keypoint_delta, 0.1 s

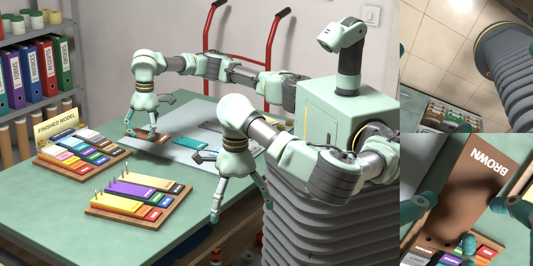R -192 880 1861, -4 100 -7, -47 -8 -88, 62, tips 0 -44 147, 30 21 145, -30 21 146. L 74 791 1275, 0 100 0, -38 0 93, 142, tips 0 82 147, 71 -41 147, -71 -41 147. Base. Camera 1840, -1 43 90, 100 1 0

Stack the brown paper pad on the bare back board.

R497500425491499484510500509t500506499i501497500m500497500 L500500500500500500500500500 B500500500
